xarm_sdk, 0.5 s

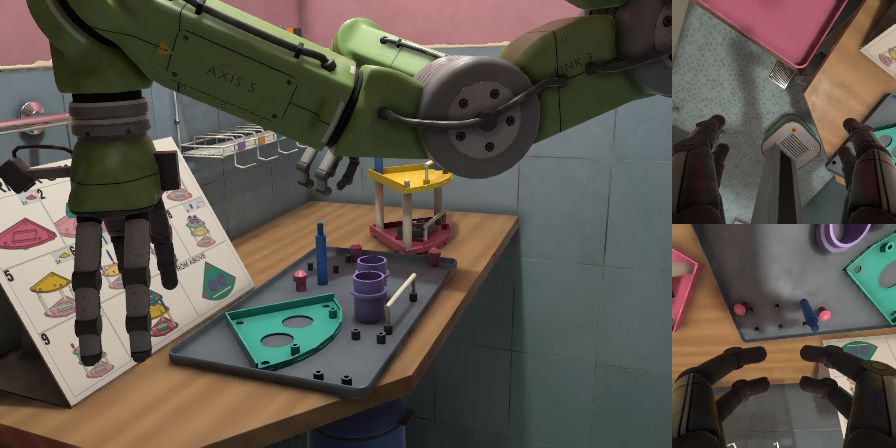R 593 -101 164, 29 5 -96, -19 98 -1, 32, tips 18 -24 130, 18 24 131, -18 24 131, -18 -23 130. L 330 452 196, 0 0 -100, 71 -70 0, 126, tips 18 74 147, 18 -74 147, -18 -74 147, -18 74 147. Base. Camera -141 731 409, 63 -73 -27, -77 -64 -4
right.set_servo_cartesian([593.0, -100.7, 163.8, -179.5, 17.2, -169.0])
right.set_gripper_position(215)
right.move_thumb(18.4, -24.1, 130.3)
right.move_index(18.4, 23.8, 130.5)
right.move_middle(-18.4, 23.7, 130.6)
right.move_ring(-18.4, -23.4, 130.5)
left.set_servo_cartesian([329.8, 451.6, 196.4, 179.9, -0.1, 45.6])
left.set_gripper_position(850)
left.move_thumb(18.4, 74.0, 146.6)
left.move_index(18.4, -74.1, 146.5)
left.move_middle(-18.4, -74.1, 146.5)
left.move_ring(-18.4, 74.1, 146.5)
base.move(0.0, 0.0, 0.0)

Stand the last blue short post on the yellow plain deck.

right.set_servo_cartesian([590.6, -54.6, 129.8, -180.3, 17.4, -164.8])
right.set_gripper_position(217)
right.move_thumb(18.4, -24.0, 130.3)
right.move_index(18.4, 23.9, 130.4)
right.move_middle(-18.4, 23.5, 130.6)
right.move_ring(-18.4, -23.7, 130.6)
left.set_servo_cartesian([329.8, 451.6, 196.3, 179.8, 0.0, 45.6])
base.move(0.1, 0.1, 0.0)
